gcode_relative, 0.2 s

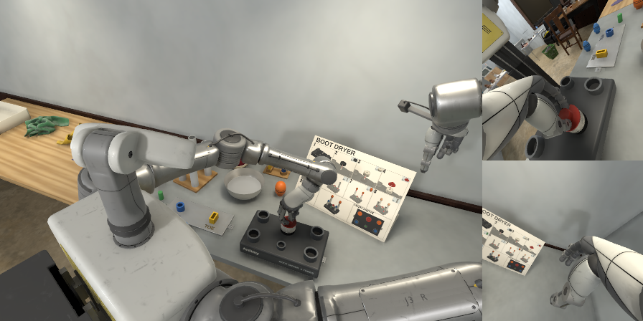R 721 -293 519, 0 0 -100, 100 -8 0, 69, tips 12 8 134, 26 93 135, 7 94 135, -11 43 71. L 624 39 130, -1 -2 -100, 95 -32 0, 19, tips 16 -33 134, 26 -68 135, 6 -68 134, -11 -47 60. Base. Camera -64 -377 993, 58 55 -60, 69 -73 -1

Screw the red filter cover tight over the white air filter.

T1 G91 G1 X0.0 Y0.0 Z0.0 A0.0 B0.0 C0.0 S69.6
T2 G91 G1 X-0.4 Y0.1 Z0.1 A0.1 B-0.4 C-22.9 S3.8
T2 M100 (thumb) -0.1 0.3 0.0
